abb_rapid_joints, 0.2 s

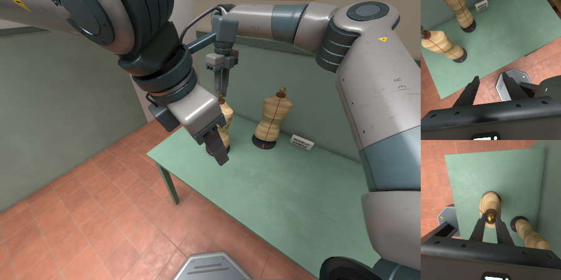R joints 112 16 -106 66 -67 90 9, 720 -107 354, 0 0 -100, 60 -80 0, 27. L joints 123 22 -79 134 -70 73 57, 348 -29 428, 18 -31 -93, -87 -49 0, 68. Torso joints 700. Base. Camera 136 -7 667, 70 -6 -71, -9 -100 0
T_ROB_R: MoveAbsJ [111.9,16.5,-106.5,66.0,-66.8,89.8,9.4], vmax, fine, tool0;
T_ROB_R: g_MoveTo 26.7;
T_ROB_L: MoveAbsJ [122.7,21.9,-78.6,134.4,-69.6,72.7,56.6], vmax, fine, tool0;
T_ROB_L: g_MoveTo 67.7;
Set_torso [699.5];
Set_base [0.0,0.0,0.0];

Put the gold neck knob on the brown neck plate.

T_ROB_R: MoveAbsJ [113.9,15.7,-111.1,65.8,-63.2,87.2,43.0], vmax, fine, tool0;
T_ROB_R: g_MoveTo 0.4;
T_ROB_L: MoveAbsJ [122.7,21.9,-78.6,134.3,-69.6,72.8,56.5], vmax, fine, tool0;
Set_base [-0.1,0.0,0.0];
